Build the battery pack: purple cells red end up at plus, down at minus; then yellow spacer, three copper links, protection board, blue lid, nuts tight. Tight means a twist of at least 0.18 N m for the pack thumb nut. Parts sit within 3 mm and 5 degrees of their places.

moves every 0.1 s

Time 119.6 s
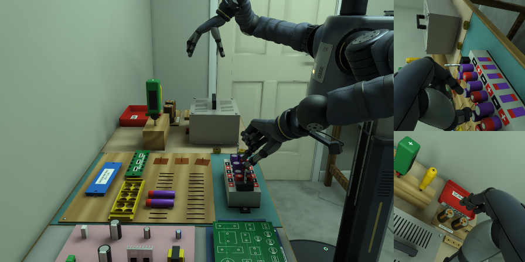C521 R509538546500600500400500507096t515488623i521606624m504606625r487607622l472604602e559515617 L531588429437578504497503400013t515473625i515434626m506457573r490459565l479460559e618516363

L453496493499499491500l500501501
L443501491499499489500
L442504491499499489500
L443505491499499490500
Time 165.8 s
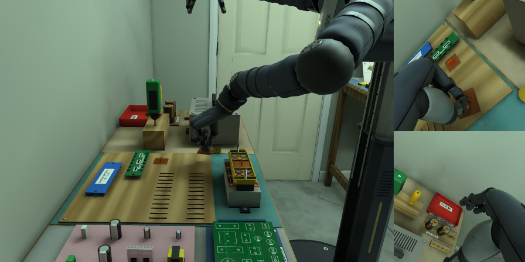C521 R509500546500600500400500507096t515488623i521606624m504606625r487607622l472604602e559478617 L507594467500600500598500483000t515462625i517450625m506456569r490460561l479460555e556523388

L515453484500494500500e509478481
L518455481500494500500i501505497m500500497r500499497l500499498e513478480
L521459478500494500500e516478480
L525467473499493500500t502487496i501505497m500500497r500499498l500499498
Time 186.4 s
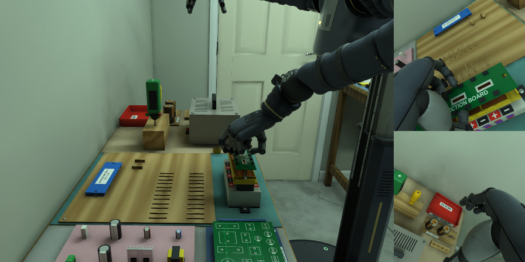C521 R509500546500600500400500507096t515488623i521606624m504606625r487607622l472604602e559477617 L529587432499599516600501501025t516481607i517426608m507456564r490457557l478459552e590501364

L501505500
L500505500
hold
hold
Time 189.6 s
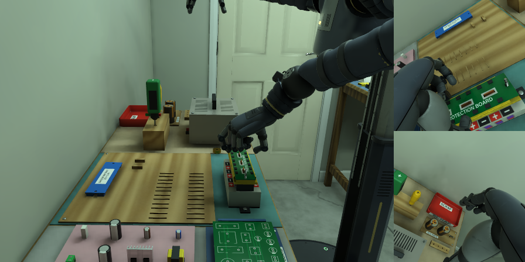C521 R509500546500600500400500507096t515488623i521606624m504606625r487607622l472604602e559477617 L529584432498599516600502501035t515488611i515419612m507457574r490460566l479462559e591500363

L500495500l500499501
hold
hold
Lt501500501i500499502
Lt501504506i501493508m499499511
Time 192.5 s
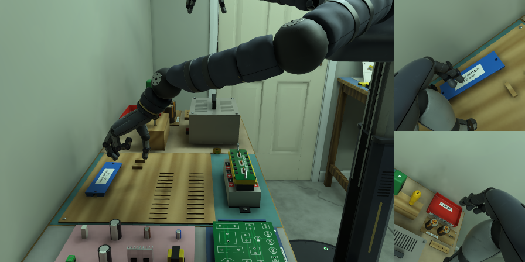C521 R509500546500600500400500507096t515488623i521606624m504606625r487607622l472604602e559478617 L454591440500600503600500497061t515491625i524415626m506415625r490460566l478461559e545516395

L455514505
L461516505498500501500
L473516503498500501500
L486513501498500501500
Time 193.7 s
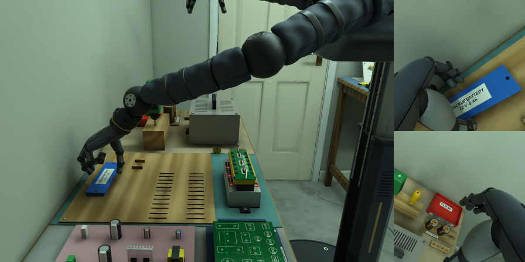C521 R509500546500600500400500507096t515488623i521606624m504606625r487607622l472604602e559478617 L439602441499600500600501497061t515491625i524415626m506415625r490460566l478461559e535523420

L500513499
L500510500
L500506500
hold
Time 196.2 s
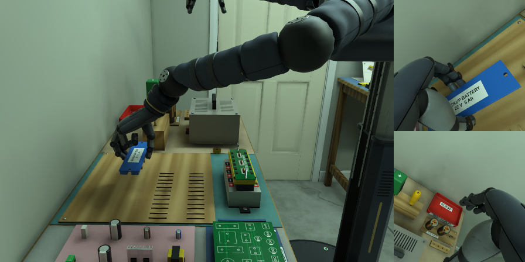C521 R509500546500600500400500507096t515488623i521606624m504606625r487607622l472604602e559478617 L463588439499600500600501498046t515485624i524425625m506424625r490459558l479460553e548514390

L554487494
L555489494
L555490495r500499499l500499499
L555492495
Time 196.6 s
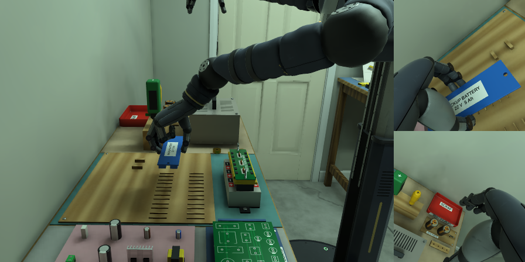C521 R509500546500600500400500507096t515488623i521606624m504606625r487607622l472604602e559477617 L487583436499600500600501498046t515485624i524425625m506424625r490459557l478459552e562510377

L555494494500499499500
L555495494r500499499
L555497494
L553499495
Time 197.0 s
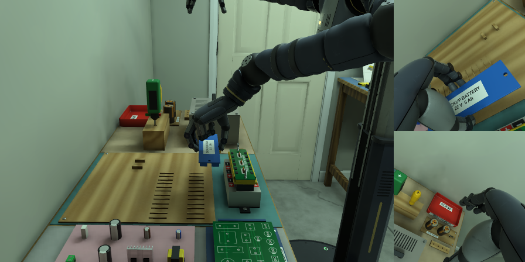C521 R509500546500600500400500507096t515488623i521606624m504606625r487607622l472604602e559477617 L510581434499600500600501499046t515485624i524425625m506424625r490458556l478458551e577506369

L548501495
L539502496
L526502498
L514502499
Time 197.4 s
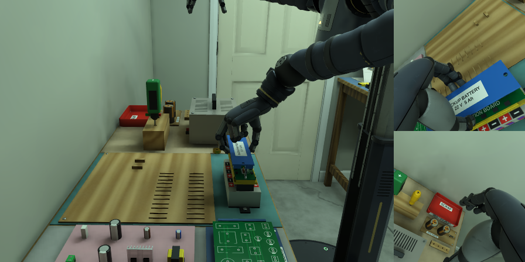C521 R509500546500600500400500507096t515488623i521606624m504606625r487607622l472604602e559477617 L527581432499600500600501499046t515485624i524425625m506424625r490458556l478458551e586502365

L506501499
hold
L500500500
hold
L499500500
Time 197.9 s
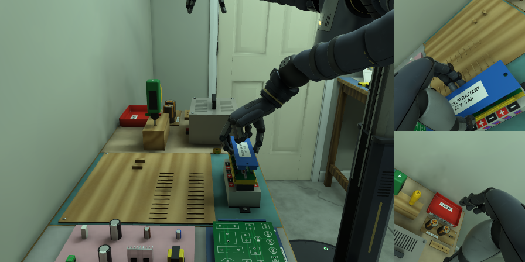C521 R509500546500600500400500507096t515488623i521606624m504606625r487607622l472604602e559477617 L529582432500600500600500499046t515485624i524425625m506424625r490458556l478458551e587502365

L498500500498499501500
L497501500
L498502501
L500504500499500500500
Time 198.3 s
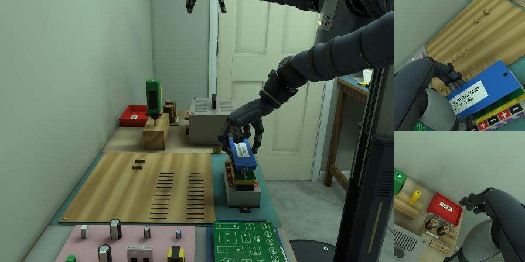C521 R509500546500600500400500507096t515488623i521606624m504606625r487607622l472604602e559477617 L528582432499600498600501500046t515485624i524425625m506424625r490458556l478458551e586503365

L501507500e495501501
L501509500
L499507500
L500506500
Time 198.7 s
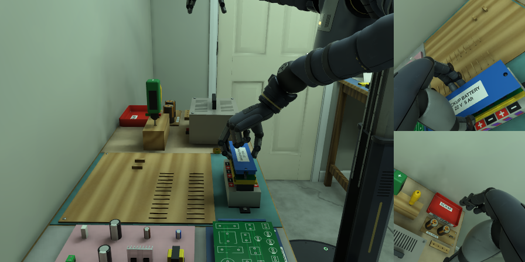C521 R509500546500600500400500507096t515488623i521606624m504606625r487607622l472604602e559478617 L528585432499600497600501500046t515485624i524425625m506424625r490458556l478458551e584504366

hold
hold
hold
L501501501
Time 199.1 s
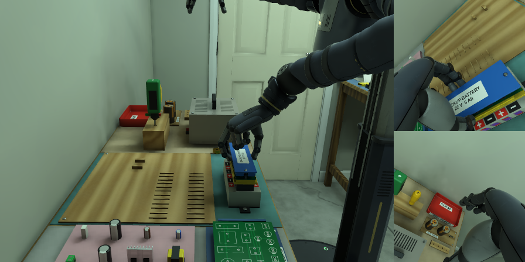C521 R509500546500600500400500507096t515488623i521606624m504606625r487607622l472604602e559478617 L528586432499600497600501500046t515485624i524425625m506424625r490458556l478458551e584504366

L501504501499500501500
L501505500
L500505500t500493500i499504500m500503500
Lt500498500i500501500m500501500
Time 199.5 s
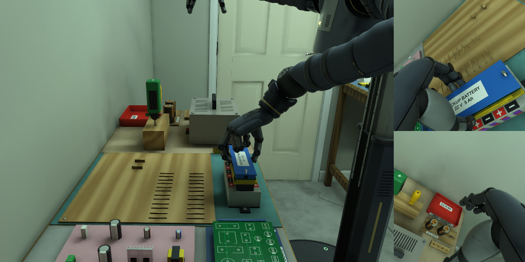C521 R509500546500600500400500507096t515488623i521606624m504606625r487607622l472604602e559478617 L528588432498600496600502499046t515486625i524424625m506424625r490458556l478458551e583505366

Lt500501500i500499500m500499500
Lt500502500i500498500m500498500
Lt500503500i500497500m500497500
Lt500504500i500496500m500496500
Lt500503500i500495500m500495500r500500503l501502504
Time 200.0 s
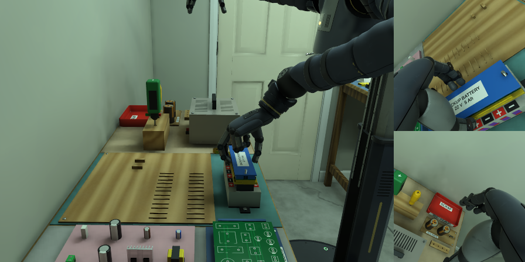C521 R509500546500600500400500507096t515488623i521606624m504606625r487607622l472604602e559478617 L528588432498600496600502499053t515489625i524421625m506421625r490458556l478458551e583506366

Lt500501500i500496500m500496500r500501504l500501503
Lr500502507l501502506
Lr500500504l500501503
Li500499500r500500504l500500503
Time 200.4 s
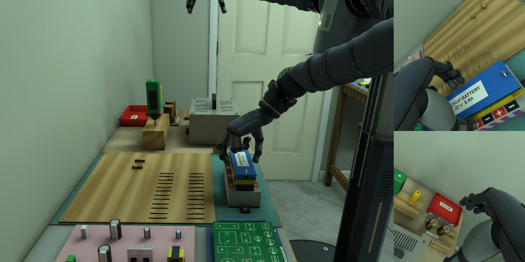C521 R509500546500600500400500507096t515488623i521606624m504606625r487607622l472604602e559478617 L528588432498600496600502500058t515490625i524417625m506417625r490459562l478461557e583506366

L501499500r500500502l500500502
L500498500l501501502
L500494500r500500502l501501502
L501489503t500496500i500504500m500504500r500501502
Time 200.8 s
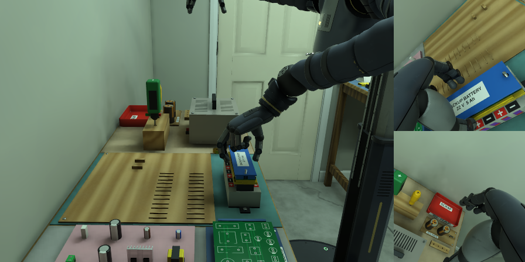C521 R509500546500600500400500507096t515488623i521606624m504606625r487607622l472604602e559478617 L528586432498600496600502500058t515490625i524417625m506417625r490459565l479461559e584505366

L503484516500502499500t500489500i500511500m500511500
L505483531500504499500t500496500i500502500m500502500
L506491542501505500500i500502500m500502500
L507500546501506500500t500496500i500504500m500503500
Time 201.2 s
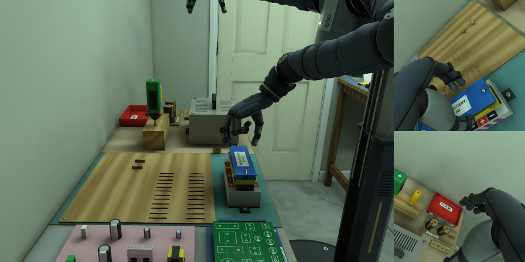C521 R509500546500600500400500507096t515488623i521606624m504606625r487607622l472604602e559478617 L531581446498600497600501494047t515484625i524422626m506422626r490460566l479461559e578509369

L508507547501506499500t500496500i500505500e467530525
L508510547501505499500t500495500i500505500e467530529
L508512546501505500500t500497499m500502499e470531532
L509514545501505500500t501492498i499504499m500504499r500499498l500499498
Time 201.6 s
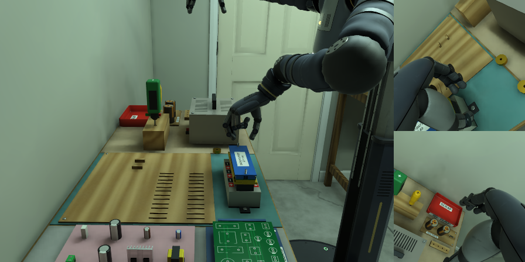C521 R509500546500600500400500507096t515488623i521606624m504606625r487607622l472604602e559477617 L534586466499600499599501486036t515479624i524428626m506428625r490460566l479461559e564522381

L508517544501505500500t500499500i499500500m500501500r499500500l500499500
L507520542501505500500i500499500l500500501
L506522536501505500500m500498501r500500501e488523532
L505521529501504499500e491517525
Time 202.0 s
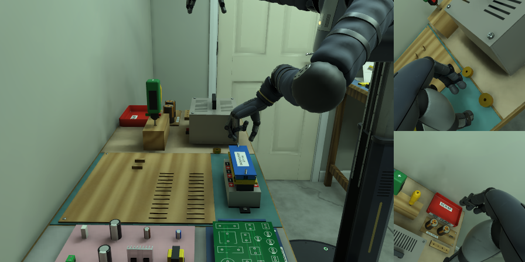C521 R509500546500600500400500507096t515488623i521606624m504606625r487607622l472604602e559477617 L537595483499600500598500479035t515478625i524428625m506428625r490460566l479461560e557535396

L503517517m500499500e497511516
L502513507500502500500e500507507
L501507502
hold
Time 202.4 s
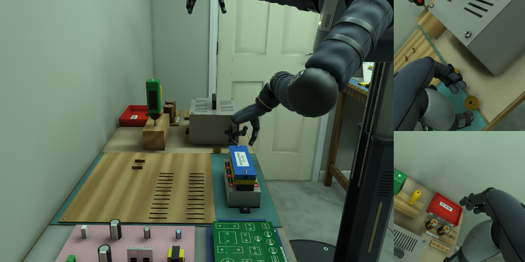C521 R509500546500600500400500507096t515488623i521606624m504606625r487607622l472604602e559478617 L538599486500600500597500476036t515478625i524428625m506428625r490460566l479461560e556539400

hold
hold
L499507500
L499514500
L500515499
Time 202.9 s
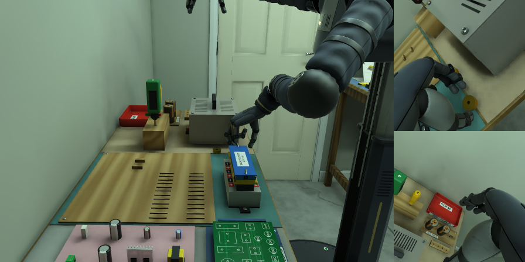C521 R509500546500600500400500507096t515488623i521606624m504606625r487607622l472604602e559478617 L537602487500600500597500476036t515478625i524428625m506428625r490460566l479461560e557540401

L501513499
L501509500
L500506500
L500503500501499500500
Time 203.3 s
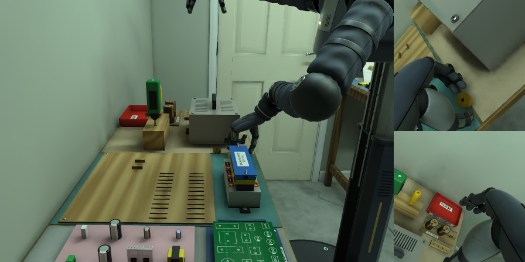C521 R509500546500600500400500507096t515488623i521606624m504606625r487607622l472604602e559478617 L537607486500600500597500476036t515478625i524428625m506428625r490460566l479461560e558541401

hold
L500500500500500500500
Lt500495500i500504500m500504500
Lt500494500i500505500m500505500
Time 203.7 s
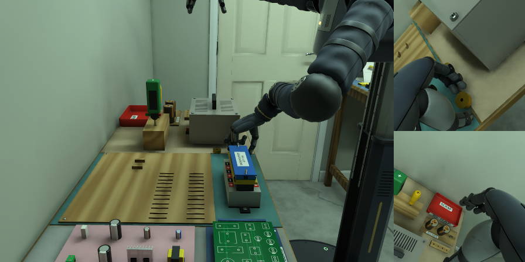C521 R509500546500600500400500507096t515488623i521606624m504606625r487607622l472604602e559478617 L537607486500600500597500477032t515476625i524429625m506429625r490460566l479461560e558541401

Li500505500m500505500
Lt500495500i500505500m500505500
Lt500495500i500505500m500505500
Lt500495500i500505500m500505500
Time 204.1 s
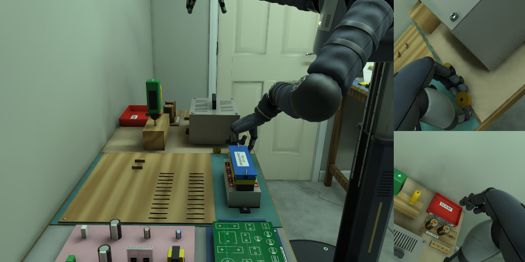C521 R509500546500600500400500507096t515488623i521606624m504606625r487607622l472604602e559478617 L537607486500600500597500477021t515471625i524435626m506435626r490460566l479461560e558541401

Lt500499500i500501500m500501500
Lt500494498i499502499m500502499r500500499l500500499
Lt501489496i499504498m500504497r500500497l501500497
Lt501486496i499506498m500506497
L500498500t501488496r500500497
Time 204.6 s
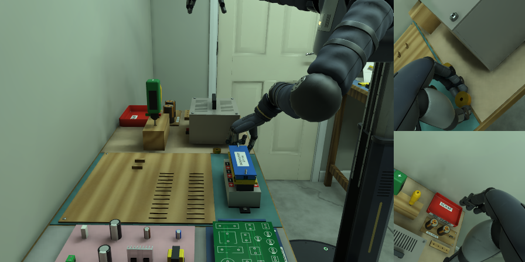C521 R509500546500600500400500507096t515488623i521606624m504606625r487607622l472604602e559478617 L537607486500600500597500477019t515469624i524435625m506435625r490460564l479461558e558541401

L500492500i499507498m500506498r500500497l501500497
L500484498500498500500e496493498
L498470491500492500500t501489497r500500497e496490495
L495459482500486500500r500500497l500500498e497488490
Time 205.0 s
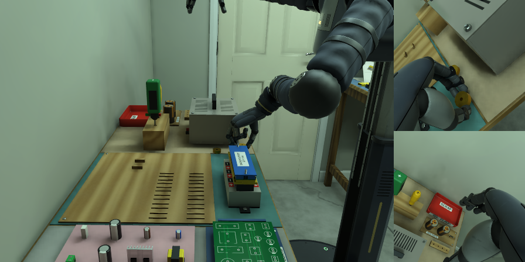C521 R509500546500600500400500507096t515488623i521606624m504606625r487607622l472604602e559477617 L537600485500600500598500482019t515469624i524436625m506436625r491460561l480461555e557539400

L493459471500483500500e501486483
L491464462500483500500r500499497l500499498e506482477
L490471456500483500500e511478472
L489478454499483500500e514477471
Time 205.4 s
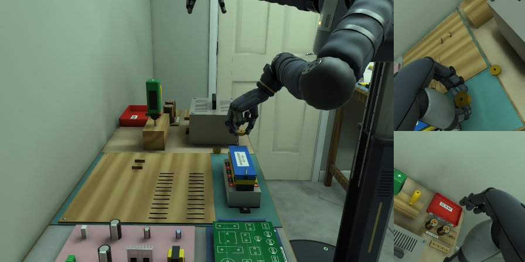C521 R509500546500600500400500507096t515488623i521606624m504606625r487607622l472604602e559478617 L533584470500600501600500507019t515470624i524436625m506436625r491459557l479460552e559531390

L490487456499485500500r499499499l500499499e516479473
L491493462500487500500e517482477
L493499473500491500500e513487484
L496502483500494500500r500499499l500499499
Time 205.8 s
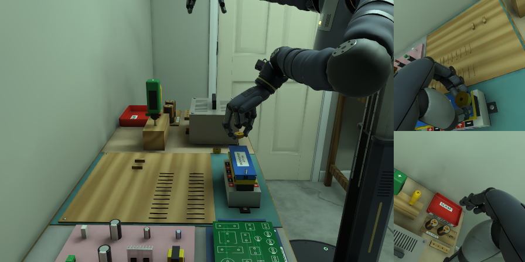C521 R509500546500600500400500507096t515488623i521606624m504606625r487607622l472604602e559477617 L530580454500600501597500526019t515470624i524436625m506436625r490458557l479459552e566523380

L498502492499497500500
hold
hold
hold
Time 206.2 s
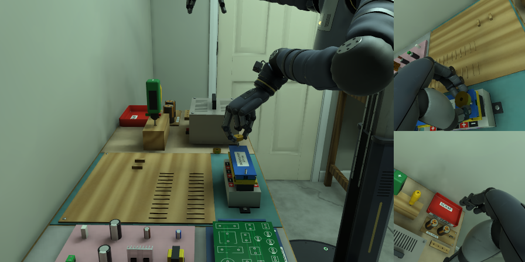C521 R509500546500600500400500507096t515488623i521606624m504606625r487607622l472604602e559477617 L529581452500600500596500529019t515470624i524436625m506436625r490458556l478458551e567523379

L501503500500500501500t501486496i499508498m500507498r500499500
L501505500500501501500t501485496
L501505501t501484495m500508497
L500505501i498508498
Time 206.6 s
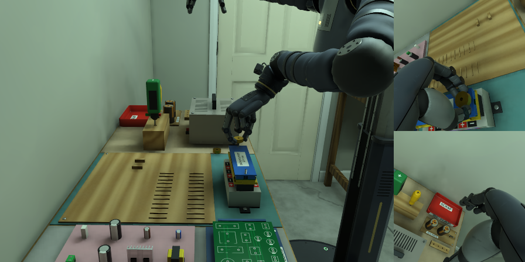C521 R509500546500600500400500507096t515488623i521606624m504606625r487607622l472604602e559477617 L529582451499600500596501528018t515469624i524436625m506436625r490457556l478458551e567523379

L500505500
L500505500
L500504500
hold
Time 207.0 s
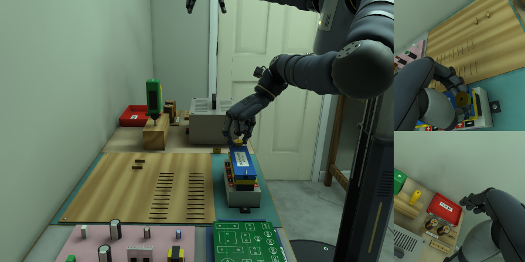C521 R509500546500600500400500507096t515488623i521606624m504606625r487607622l472604602e559477617 L529585452499600500596501528018t515469624i524436625m506436625r490457556l478458551e568524380

L500500500500505500500
L500499500500513499500
L500499500500529499500
L500500500501543499500
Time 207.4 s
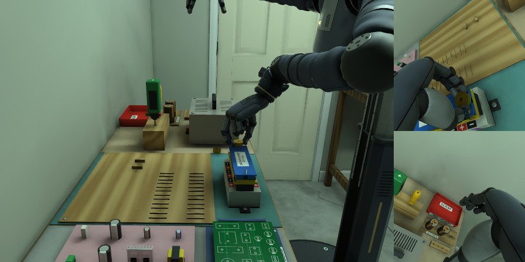C521 R509500546500600500400500507096t515488623i521606624m504606625r487607622l472604602e559477617 L529585452500600500600500506018t515469624i524436625m506436625r490457556l478458551e571519375

L500499500501549500500
L500500500501548500500
L500500501500542500500
L500499501500536500500e499480496
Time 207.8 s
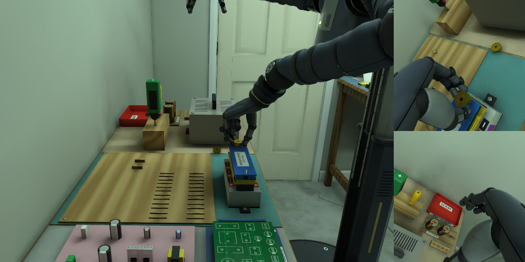C521 R509500545500600500400500507096t515488623i521606624m504606625r487607622l472604602e559477617 L529585451500600500585500447018t515469624i524436625m506436625r490457556l478458551e578507368

L501500501501533500500
L500500501501531500500
L500499501500529500500
L500499501500529500500e484488505
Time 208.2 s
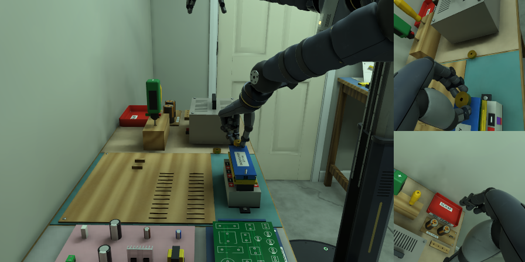C521 R509500545500600500400500507096t515488623i521606624m504606625r487607622l472604602e559478617 L529585451500600500551500414018t515470624i524436625m506436625r490457556l478458551e575501368

L500500501500529500500
L500500501500531500500
L501499501500534499500
L501499501500538499500
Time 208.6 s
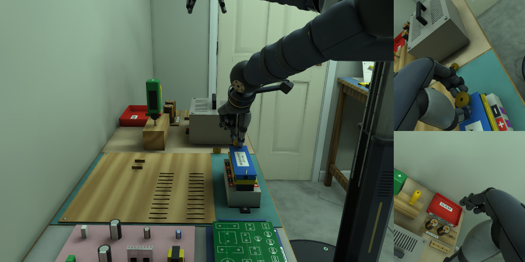C521 R509500546500600500400500507096t515488623i521606624m504606625r487607622l472604602e559477617 L529585451500600500502500400018t516470624i524436625m506437625r490457556l478458551e568499371

L501500501500544500500e472505517
L501499501501549500500
L501499501500551500500
L501499501500551500500e465505530
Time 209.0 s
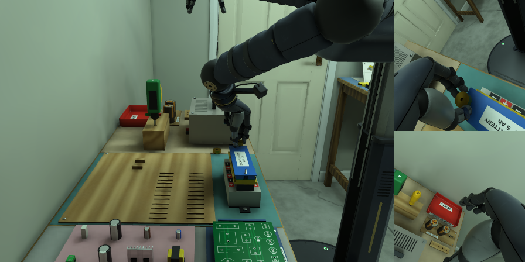C521 R508500546500600500400500507096t515488623i521606624m504606625r487607622l472604602e559478617 L529585451500600500438500422018t516470624i524437625m506437625r490457556l478458551e555502380

L501499501500551500500
L501499501499551500500e468500533
L501499501499551500500
L502499501499552500500e475496531
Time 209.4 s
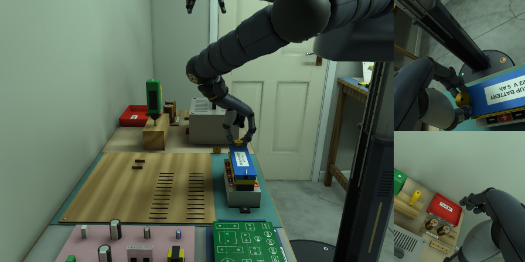C521 R508500545500600500400500507096t515488623i521606624m504606625r487607622l472604602e559478617 L529585452500600500401500485018t516470624i524436625m506437625r490457556l478458551e542503393

L502499501500552501500
L501499500500551501500t499484495m500506498
L501499500499551501500e484494526
L501499500499545501500
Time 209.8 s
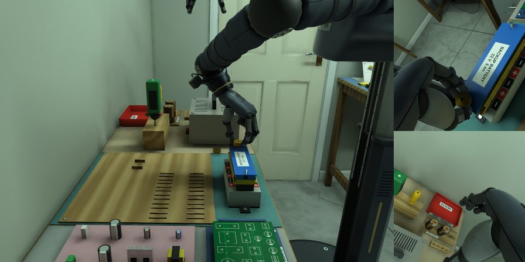C521 R509500546500600500400500507096t515488623i521606624m504606625r487607622l472604602e559478617 L529585452500600500418500558018t516470624i524436625m506437625r490457556l478458551e534501405

L501499500500526500500
L501499500500509500500
hold
hold
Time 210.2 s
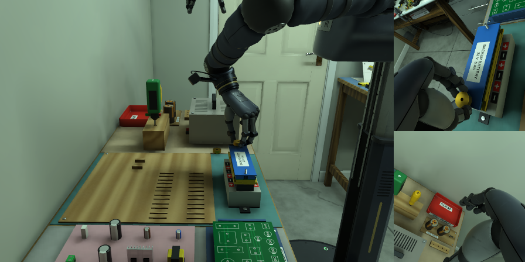C521 R508500545500600500400500507096t515488623i521606624m504606625r487607622l472604602e559478617 L529585452500600500434500575018t516470624i524436625m506437625r490457556l478458551e533500407

L501499500499506501500t499489497i499505498m500504498
L501499500499507501500t500498500i500501500m500501500
L501499500500487500500t500501500i500499500m500499500
L501500500501462500500t500502500i500497500m500497500e508504486
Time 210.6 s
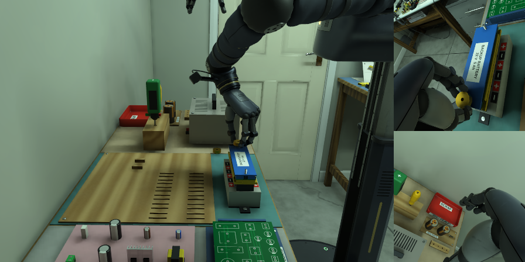C521 R509500546500600500400500507096t515488623i521606624m504606625r487607622l472604602e559478617 L529584452500600499432500573021t516471625i524435626m506436625r490457556l478458551e533500407

L501500500501450500500t500503500i500497500m500496500
L500500499500448500500t501504500i500495500m500495500r500500501l500500501
L500500499500448500500t500504500m500496500r500503503l500502504e518504473
L500500499500448500500r500502506l500501503
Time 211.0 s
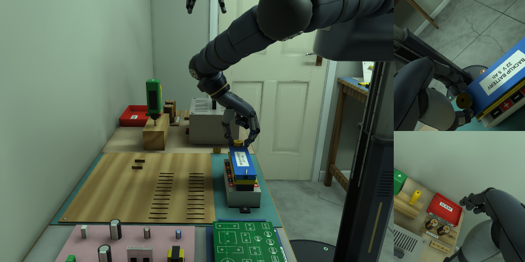C521 R509501546500600500400500507096t515488623i521606624m504606625r487607622l472604602e559478617 L529585452500600499400500507030t516476625i524431625m506431625r490458557l478459552e539502397

L500500500500449500500t499501500r500501504l501502505
L500500500501449500500r500500503l500500503e529499467
L500500500501448501500r500500502l500500503
L500500499500448501500l500500502
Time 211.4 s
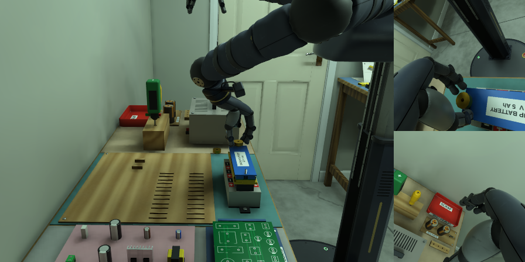C521 R509500546500600500400500507096t515488623i521606624m504606625r487607622l472604602e559478617 L529585452500600500424500435032t515477625i524430625m506430625r490459562l478460557e551502384

L501500499500449500500r500500502e536493470
L501499500501450500500r500500502l500500501
L500499501501454501500l500500501
L501500500500459501500r500500502
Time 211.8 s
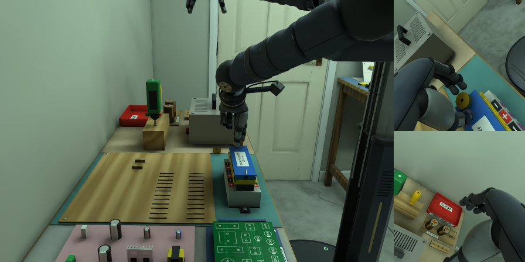C521 R509500545500600500400500506096t515488623i521606624m504606625r487607622l472604602e559478617 L529584452501600500480500402032t515477625i524430625m506430625r490459564l478460558e565500373

L501501500500463500500t500494500i500505500m500505500l501501501
L500500500500467500500
L500499501500470500500i500505500m500505500
L501499501501472500500t500495500i500506500m500505500e516510495
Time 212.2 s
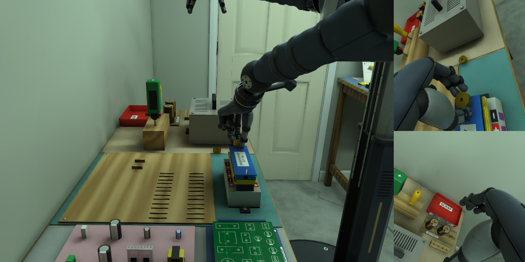C521 R509500546500600500400500507096t515488623i521606624m504606625r487607622l472604602e559478617 L529585451500600499537499407023t515473625i524434625m506435625r490459566l479461559e572498369

L500500501501480500500t501500500i500505500m500505500
L500500500500490500500i500506500m501500500
Lt501497499i500502499m500501499
Lt501490498i499502499m500504498
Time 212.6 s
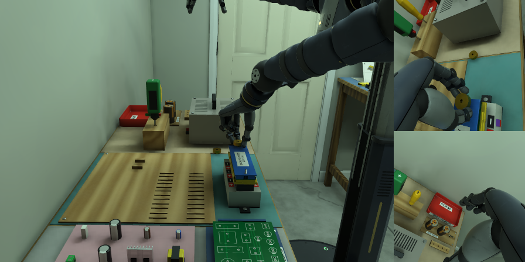C521 R509500546500600500400500507096t515488623i521606624m504606625r487607622l472604602e559478617 L529584452500600500554500416021t515473625i524439626m507436626r490459566l479461559e576501368

Lt501485496i499504498m499507497r500500497l500500498
Lt500487497m500506498l501500497
L500500500500504500500
L499500500500515500500t500489497r500500497l501499497
